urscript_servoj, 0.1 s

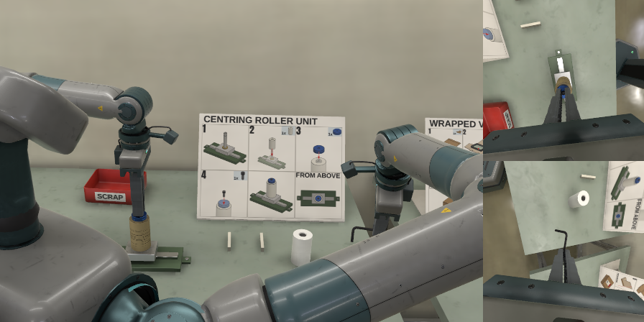R joints 122 48 -123 98 -81 59 -62, 706 -314 1000, 36 11 -93, 88 28 37, 4. L joints 107 44 -99 116 -78 87 9, 533 212 970, 0 1 -100, -87 -49 0, 9. Torso joints 633. Base. Camera -300 -517 1625, 79 43 -43, 49 -87 3
servoj([2.1262, 0.8408, -2.1538, 1.7061, -1.4119, 1.0356, -1.0863]) # right
rq_move(247) # right
servoj([1.8732, 0.7749, -1.7363, 2.0254, -1.3595, 1.5261, 0.1642]) # left
rq_move(238) # left
set_torso([0.633])
set_base([0.000, 0.000, 0.0000])

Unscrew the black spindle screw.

servoj([2.1259, 0.8414, -2.1538, 1.7066, -1.4126, 1.0346, -1.0861]) # right
rq_move(255) # right
servoj([1.9055, 0.7713, -1.7778, 2.0282, -1.3505, 1.4977, 0.8064]) # left
rq_move(255) # left
